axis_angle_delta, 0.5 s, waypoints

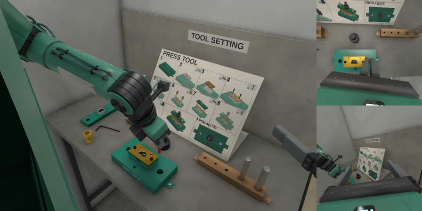R 526 -18 316, 39 92 -7, 92 -40 -5, 110. L 392 255 140, 37 3 -93, 8 -100 0, 7. Base. Camera 150 -91 555, 47 68 -56, 82 -57 0

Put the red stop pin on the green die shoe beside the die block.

right position: 0.0 0.0 0.0
left position: -6.1 4.4 -4.0; rotation: 0.01 0.08 1.00 6.3; gripper: 0.0
base: 0.0 0.0 0.0
